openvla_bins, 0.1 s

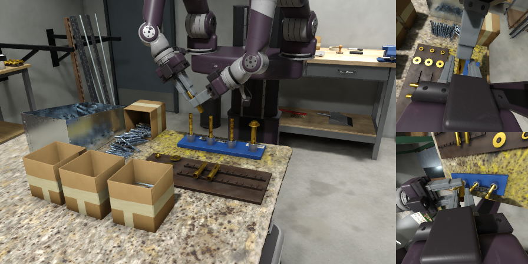R -26 -122 1045, 56 82 10, -74 44 50, 15. L -3 -100 1045, -74 44 51, 37 -37 86, 35. Base. Camera 509, -2 -92 -39

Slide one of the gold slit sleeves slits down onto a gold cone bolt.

128 126 130 131 125 134 0 136 124 120 131 124 123 94 128 128 128
